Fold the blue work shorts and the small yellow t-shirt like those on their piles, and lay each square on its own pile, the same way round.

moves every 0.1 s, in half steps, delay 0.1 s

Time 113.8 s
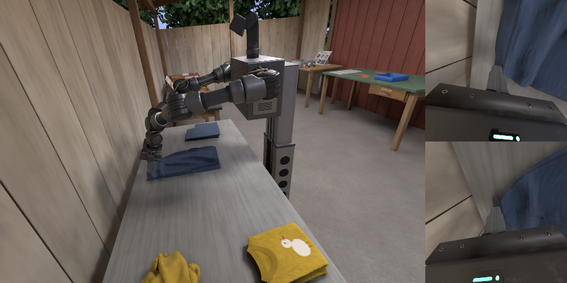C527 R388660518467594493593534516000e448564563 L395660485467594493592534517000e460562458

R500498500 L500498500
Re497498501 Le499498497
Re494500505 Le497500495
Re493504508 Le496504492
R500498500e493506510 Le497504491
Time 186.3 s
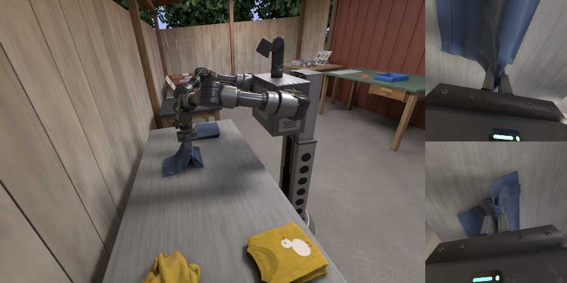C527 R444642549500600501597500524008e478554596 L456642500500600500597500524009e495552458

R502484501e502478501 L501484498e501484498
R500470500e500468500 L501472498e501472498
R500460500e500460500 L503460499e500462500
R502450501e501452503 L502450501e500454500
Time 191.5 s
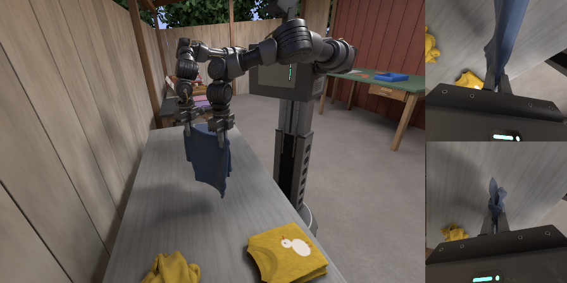C527 R469598459500600500564500577008e469509521 L507599426500600500564500577008e560508416

B493500583
B493500582
B493500580
B493500577
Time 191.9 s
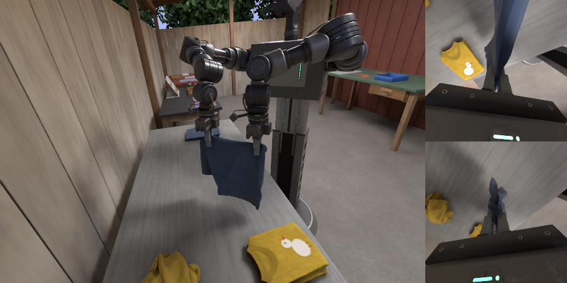C527 R493599430500600500544500590008e478509491 L539599408500600500544500590008e593508412

B494500571
B495500567
B495500560
R497498501 B495500553
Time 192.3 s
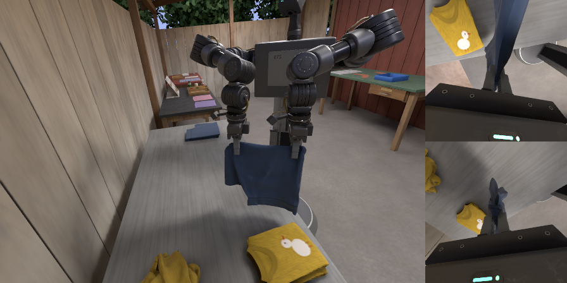C527 R519598412499600500524500597008e493509466 L568599400500600500524500597008e621508414

R497498503 L497498503 B496500547
B497500539
R497498503 B497500531
B497500524
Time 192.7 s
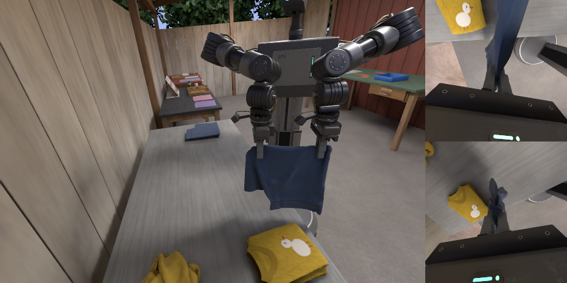C527 R537598403499600500511500599008e504509453 L587598398500600500511500599008e639508419

L497498501 B498500516
R496498501 L497498501
B497500502
R497500501 B490500499
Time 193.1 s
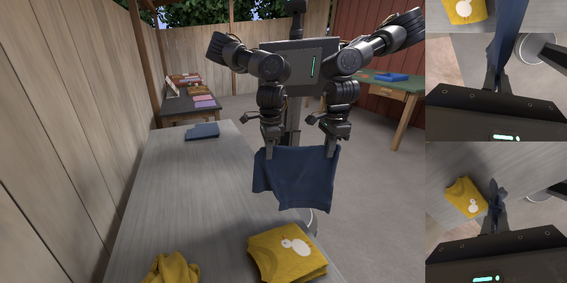C527 R542598401499600500507500600008e509509449 L593598398500600500507500600008e645508422

L499498502 B480500500
B470500500
B461500502
B455500502
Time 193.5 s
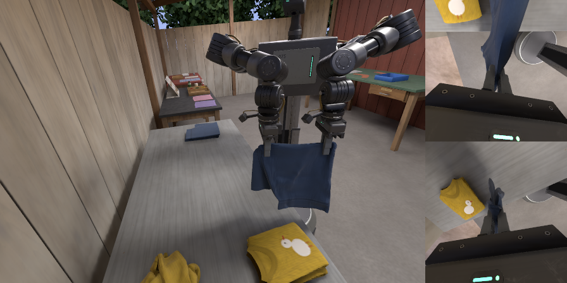C527 R543599410500600501508499600008e510509457 L593599406501600501508499600008e646508430

B447500502
B442500502
B437500501
B433500501
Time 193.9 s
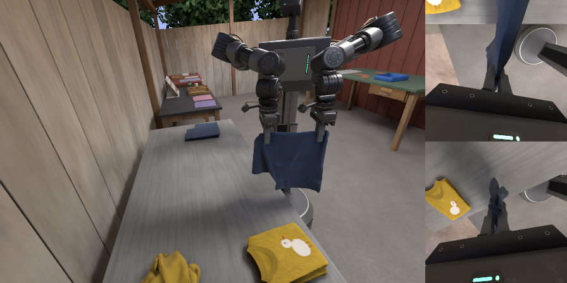C527 R548599433499600500507500600008e514509478 L598599430500600500507500600008e650508451

B430500501
B430500501
B429500500
B431500500
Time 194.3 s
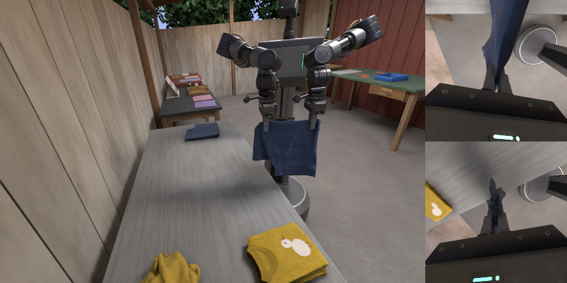C527 R554598463499600500507500600008e520509506 L604598459500600500507500600008e656508480

B433500500
B438500501
B442500501
B448500501
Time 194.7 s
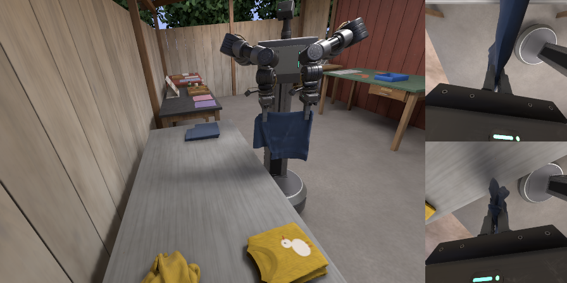C527 R559598491499600500507500600008e525509534 L610598487500600500507500600008e661508508

B455500500
L499502496500500500500 B462500500
B471500500
B481500500
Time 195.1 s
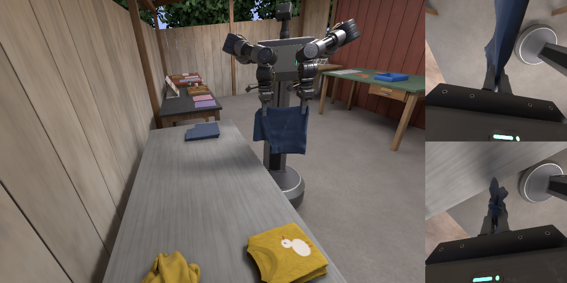C527 R563598509499600500507500600008e529509554 L613598505500600500507500600008e665508528

B489500500
B497500498
B502500492
B504500483
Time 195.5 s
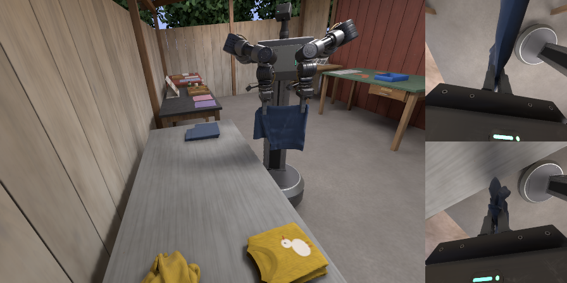C527 R564598512499600500507500600008e530509559 L614598509500600500507500600008e667508534

B504500474
R494498505 B505500467
L496496505 B507499459
B509499453
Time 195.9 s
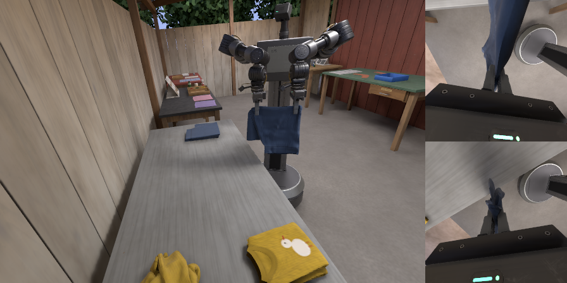C527 R552598516499600500515500599008e524509564 L602599508500600500515500599008e658508529

R496500499 L498500499 B510499447
B511499442
R497500501 B511499436
L499498504 B512499431
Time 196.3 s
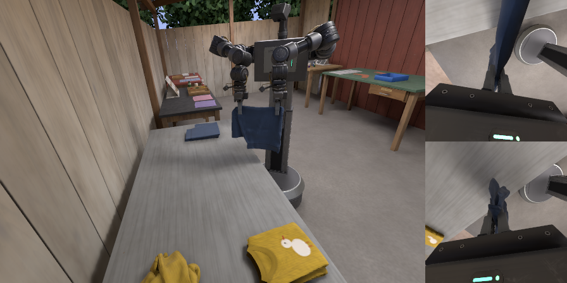C527 R529598525499600500530500595008e510509578 L577599510500600500531500595008e638508522

B513499426
L499496504 B515499422
B515499420
B515498417
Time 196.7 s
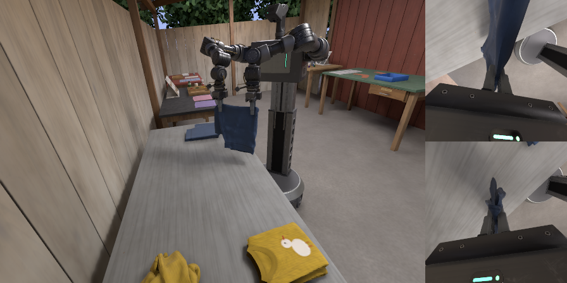C527 R502598545499600500551500586008e495509599 L545598519500600500551500586008e608508518

R499498502 B515498416
B515498415
B515498418
B515498419
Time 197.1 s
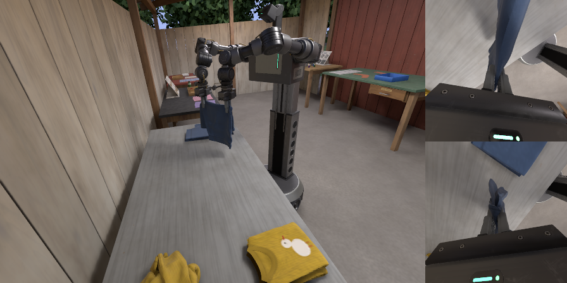C527 R477598574500600500571500571008e484509628 L512599538500600500571500571008e573508521

B515498419
B514498423
B513498427
B513499429
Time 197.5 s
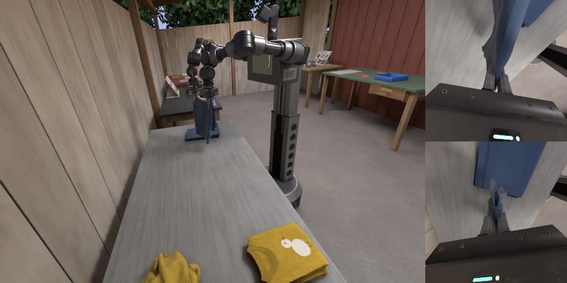C527 R461598606500600501586500552008e481509657 L487599563500600500586500552008e541508532

B512499436
B511499440
B509499445
B508499451
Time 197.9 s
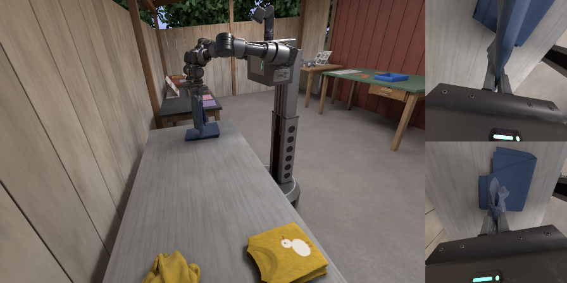C527 R454598634500600500594500535008e483509681 L471598586500600500594500534008e517508547

R503498499 L503498499 B507499459
L503498497 B506499465
R501498496 B505499473
B503499481
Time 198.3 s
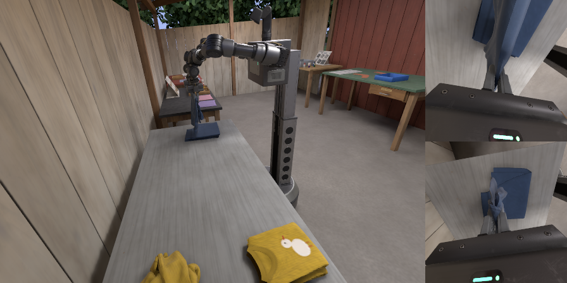C527 R452598652500600500597500523008e487509696 L464598602500600500597500523008e504508558

B502499490
R501498496 L504498495
hold
hold
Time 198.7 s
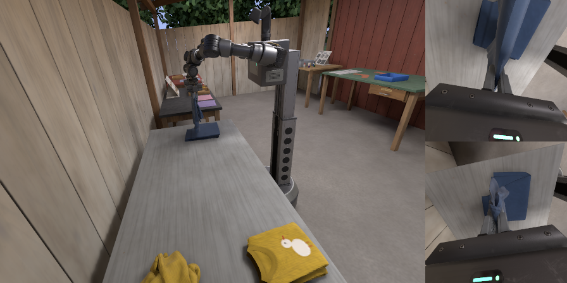C527 R452598655500600500598500521008e489509700 L462599605500600500598500521008e500508561

R502498501 L500498500
hold
hold
hold
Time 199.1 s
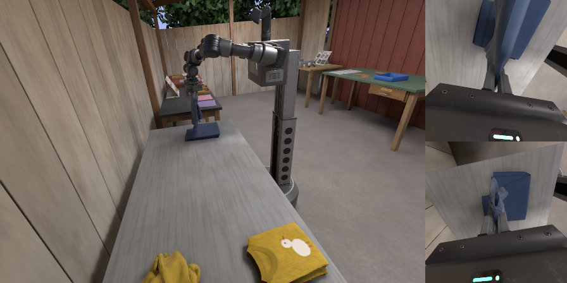C527 R452598655500600501598500521008e489509700 L462598605500600500598500521008e500508561

hold
hold
L500498500500500500500 B500500500
hold
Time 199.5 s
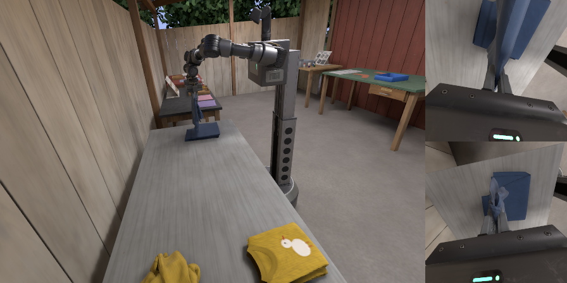C527 R452598655500600501598500521008e489509700 L462598605500600500598500521008e500508561

hold
hold
hold
hold
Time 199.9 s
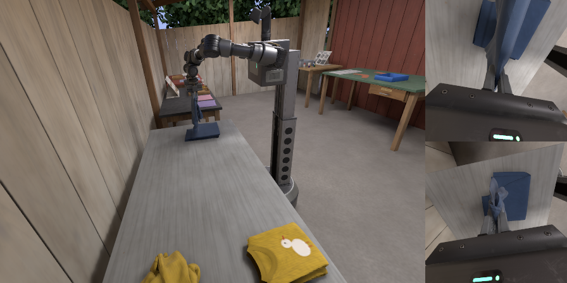C527 R452598655500600501598500521008e489509700 L462598605500600500598500521008e500508561

hold
hold
hold
hold
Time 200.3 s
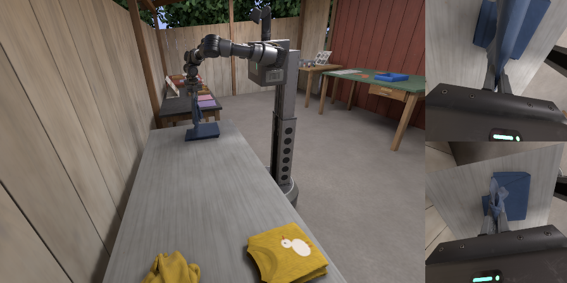C527 R452598655500600501598500521008e489509700 L462598605500600500598500521008e500508561

hold
hold
hold
hold
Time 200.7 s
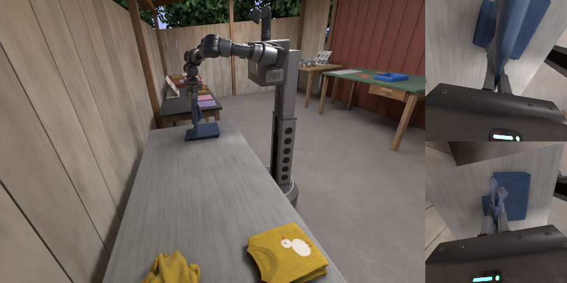C527 R452598655500600501598500521008e489509700 L462598605500600500598500521008e500508561

hold
hold
hold
hold
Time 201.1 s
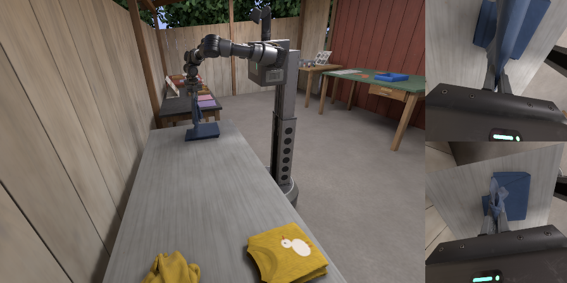C527 R452598655500600501598500521008e489509700 L462598605500600500598500521008e500508561

hold
R498500499499502504500 L498500499499502504500
R492500498499502510500 L494500498499504510500
R488500498498502512500 L486500498498504512500
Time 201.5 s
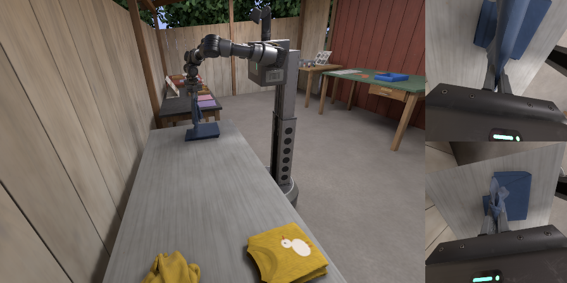C527 R452598655498600500598502520008e489509700 L462599605498600499598502520008e500508561

R484500499498504512500 L480500498498504512500
R479500500497504510500 L475500499499502510500
R473502498497504510500 L470502497498502512500
R470502497498502512500 L466502496498504512500
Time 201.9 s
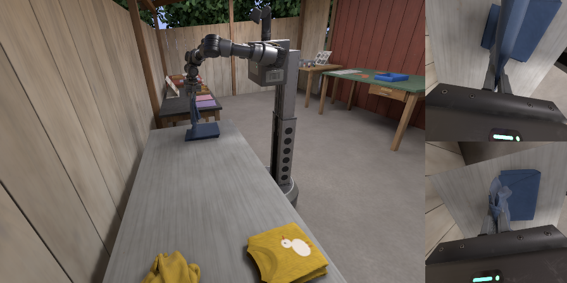C527 R448599654490599499598510518008e489510702 L457599605490599499598510519008e500508561

R468504496498502512500 L464504495498504512500
R466504496498504512500 L460502494498502512500
R465504497498504512500 L458502495498502512500
R465502497498502512500 L457502497498504512500
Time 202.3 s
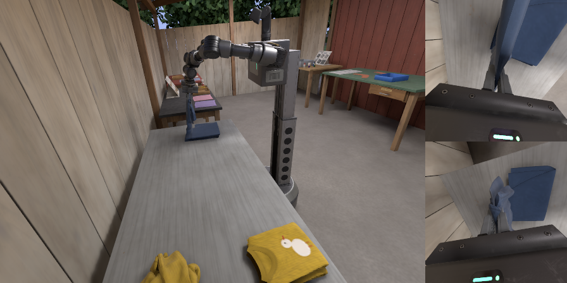C527 R441600653482598498597518516008e488511701 L449600604482598498597518517008e500509562

R463502497498502512500 L457504497496504511500
R463502497498504512500 L458504495496504511500
R463502497498504512500 L459502496498502512500
R466502496499502510500 L459500496498502512500
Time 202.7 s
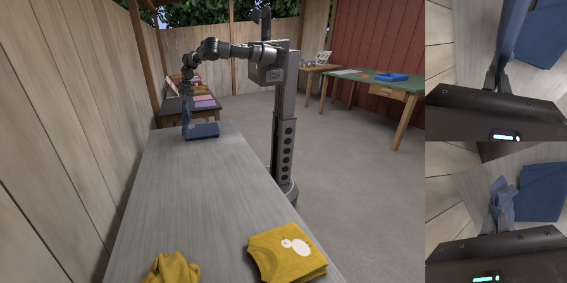C527 R433601653474596497595526514008e488513699 L440601603474597496596526514008e500512565

R468502496496502511500 L461502496498504512500
R470502497496502511500 L465502497498504512500
R473500500498504512500 L470502497498502512500e500502506
R478500497498504512500 L471500497498502514500
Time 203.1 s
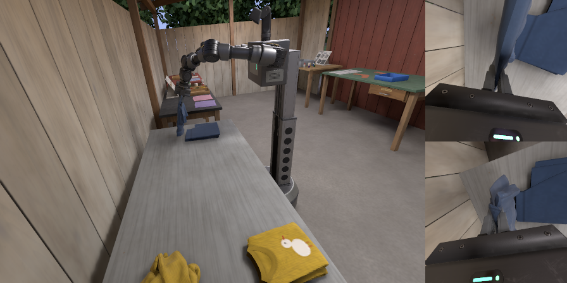C527 R426601652466594496593534512008e487516698 L432601602467594496594533512008e499514568

R482500498498502512500 L478498497498504512500
R486498498498502512500 L486498498498504512500
R492498500498502512500 L490498499498502512500
R496498499498502508500 L496498501
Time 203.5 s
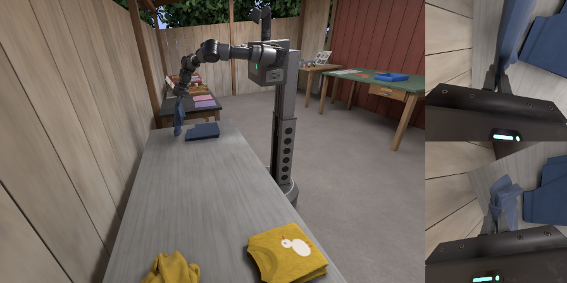C527 R422602652459591496590541510008e487517698 L427602602459591496591541509008e499515568

Re500496500
hold
L501498498499500502500
L501498498
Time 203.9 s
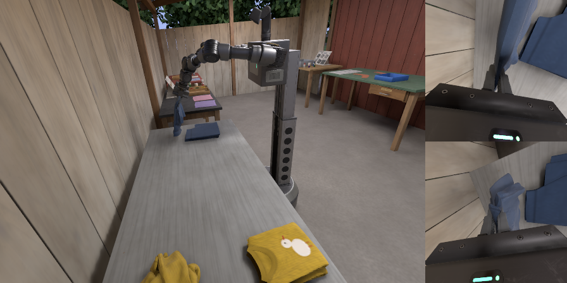C527 R421602652457590496590543509008e487516699 L427602602457590495590543509008e499515567

hold
hold
R504502501499500502500 L504502501
R508506502 L508506500499500504500
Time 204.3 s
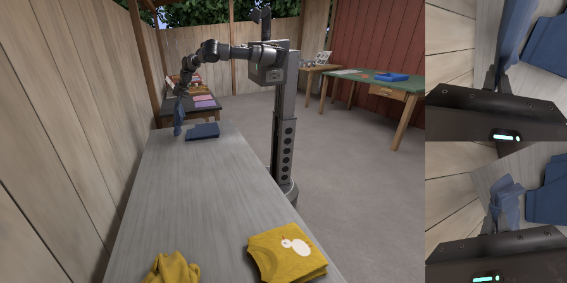C527 R421602652457590496590544509008e487516699 L427602602457590495590543509008e499515567

R512514502501500504500 L512514502
R516518501 L516518501501502504500
R520522502 L520522502
R522522505499500504500 L520524502499500504500
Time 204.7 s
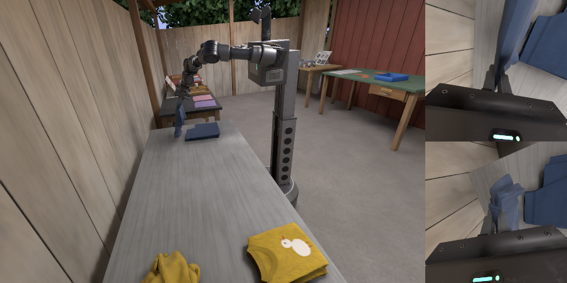C527 R424605652455589496589545509008e487518701 L429605602455589496589545509008e499516566

R524524503 L522526503499500504500
R524524503499500504500 L524524503
R522522503 L522520503501500504500
R522520503501500504500 L523518501500500506500
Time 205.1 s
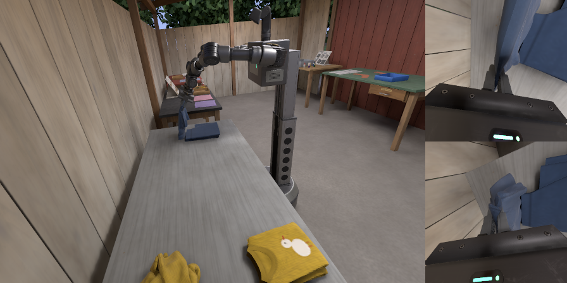C527 R429610653453588495588547509008e487521704 L434610603453588496588547509008e498518563

R525518501500500506500 L523518501498500506500
R527518502498500506500e501504511 L525518501499500504500
R526518504498500506500 L526518504499500504500
R526516504 L527518502498500506500e500504500
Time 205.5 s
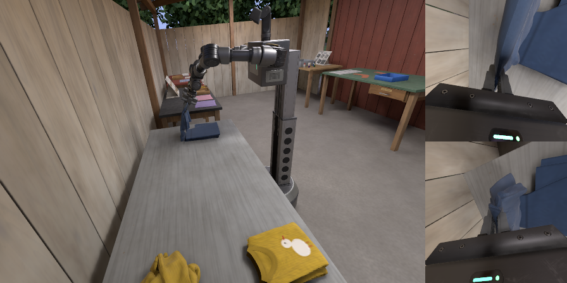C527 R434615653450586495586550509008e487523706 L439615603450587495586550509008e498520562

R527518502501500504500 L527518502498500506500e499506502
R527518502500500506500 L529518503500500506500e498510499
R527518502498500506500 L529520503500500506500e500508500
R527520502498500506500 L527520502
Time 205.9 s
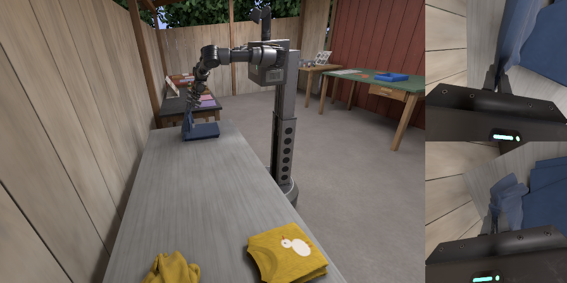C527 R439619654447584495584554509008e487525708 L444619604447584495584554509008e498522562

R526520504 L526518504498500506500
R526518504500500506500 L524518503498500506500e499524496
R524518503500500506500 L527520502498500506500e499536489
R525520501500500506500 L525520500498500506500
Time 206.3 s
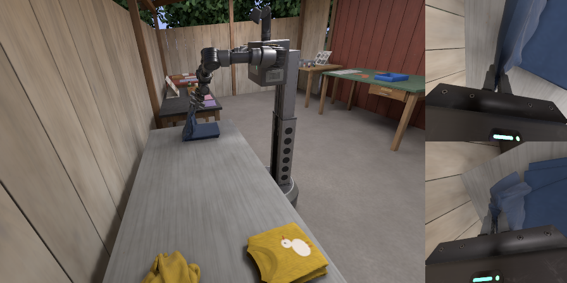C527 R445623655444582494582557509008e487528709 L450623605444583494582556508008e498525562

R525520501500500506500 L525520501500500506500
R527518502498500506500 L524520503500500506500
R526518504498500506500 L526520504498500506500
R526520504500500506500 L527518502498500506500
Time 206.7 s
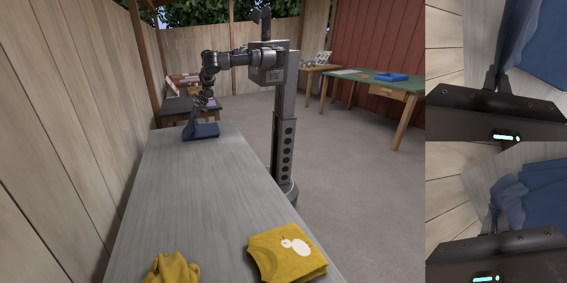C527 R450627655440580494580560508008e487532709 L455628605441580494580560508008e498530562

R524522503500500506500 L527520502500500506500
R525520501498500506500 L525522501500500506500
R525520501498500506500 L523520501498500506500
R524520503500500506500 L523520501498500506500e502530507
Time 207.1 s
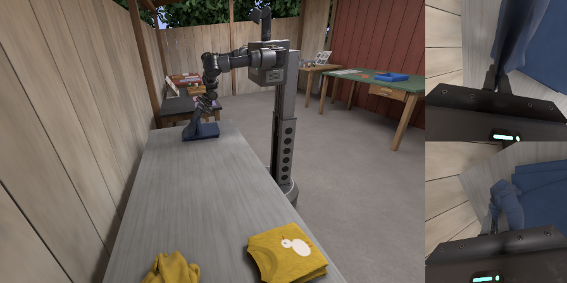C527 R455632655437577493577563508008e488537709 L460632605437578494577563508008e498535563

R524522503 L524520503498500506500e501542496
R522522503501500504500e504536508 L524522503498500506500
R523522501500500506500e507544511 L523522501500500506500
R524522503 L523522501500500506500
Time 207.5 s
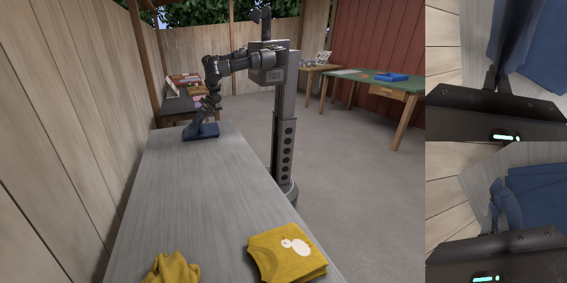C527 R460637656435575494575566509008e488543709 L465637606435575493575566508008e498542564

R522522503498500506500 L524522503498500506500
R522522503 L522522503498500506500
R522522503498500506500 L523524501
R522522503 L521522500499500504500
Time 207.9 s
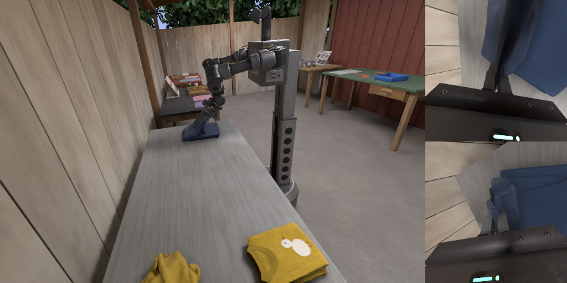C527 R465641657432573493573568508008e489550710 L470641606432573493573568507008e499548567

R523522501501500504500e504524489 L520522502498500506500
R523522501500500506500 L520522502500500506500
R520520502 L521522500500500506500
R520520502499500504500 L518520502
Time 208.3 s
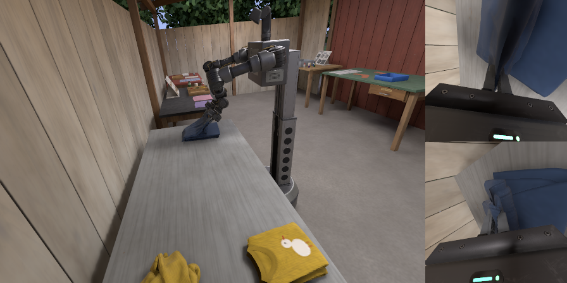C527 R470646657430571493570571508008e490555709 L474646607430571493570571507008e501555570

R518518502499500504500 L518520502499500504500
R518520502501500504500 L520520502499500504500
R520520502501500504500 L520520502499500504500
R522522503499500504500 L520520502499500504500
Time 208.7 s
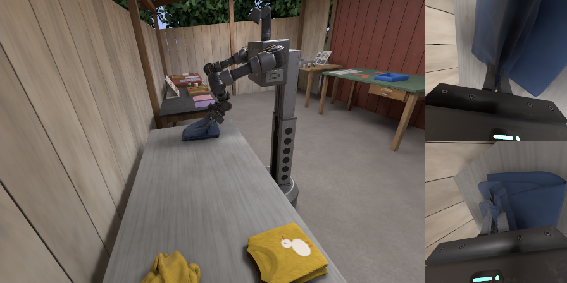C527 R473651657428569493568572508008e491559707 L479651607428569493569572507008e503561573

R520522502499500504500 L520522502499500504500e512528516
R518520502 L520522502501500504500e512526516
R520520502499500504500 L518520502501500504500
R520520502 L520520502499500504500
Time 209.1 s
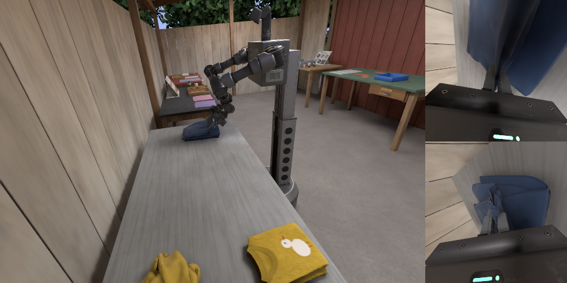C527 R478655658426567492567574507008e492562704 L483655608426567493567574507008e505566576

R518518502499500504500 L518518502499500504500
R515514500 L516516501
R513514500501500503500 L515516500499500502500e507508523
R510512501501500504500 L511514499499500504500e506498542
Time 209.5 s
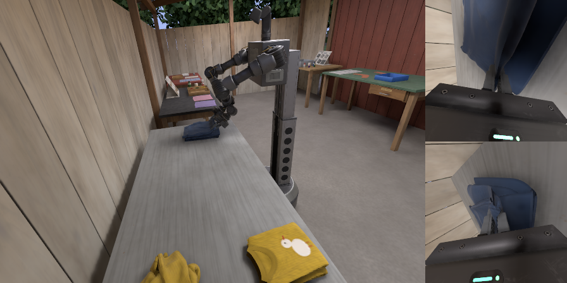C527 R481659658425565492565576507008e493565700 L486659608425565492565576507008e508572578

R508508502 L506510500e503490543
R504504501499500502500 L504506501499500502500e502490534
Le502492521
hold
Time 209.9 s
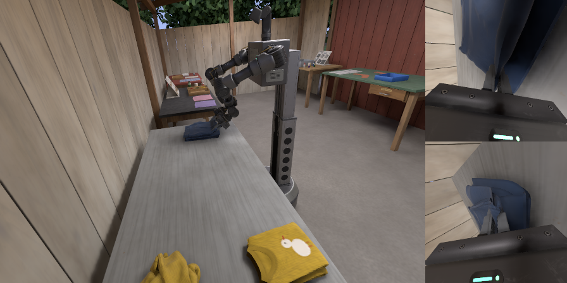C527 R483660658423564492563577507008e494567699 L488660609423563493563577506008e510571586

hold
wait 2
L501500498
R502500501500502500500 L503500499
R506500502 L507500498501498498500e496492511
